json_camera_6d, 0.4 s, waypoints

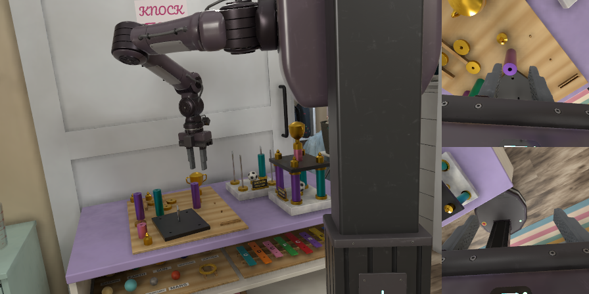R 503 -150 1087, 9 97 20, 99 -7 -14, 110. L -78 66 1205, 10 97 20, 84 3 -54, 38. Base. Camera 459, -9 -97 -21
{"right": {"position": [0.503, -0.150, 1.087], "rotation": [0.122, -0.214, 0.969, 0.988, -0.067, -0.139], "gripper": 0.110}, "left": {"position": [-0.078, 0.066, 1.205], "rotation": [0.528, -0.225, 0.819, 0.844, 0.028, -0.536], "gripper": 0.038}, "base": [0.000, 0.000, 0.000]}

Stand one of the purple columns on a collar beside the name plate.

{"right": {"position": [0.503, -0.150, 1.087], "rotation": [0.121, -0.213, 0.969, 0.988, -0.066, -0.138], "gripper": 0.110}, "left": {"position": [-0.096, 0.103, 1.197], "rotation": [0.523, -0.223, 0.822, 0.847, 0.033, -0.530], "gripper": 0.038}, "base": [0.000, 0.000, 0.000]}
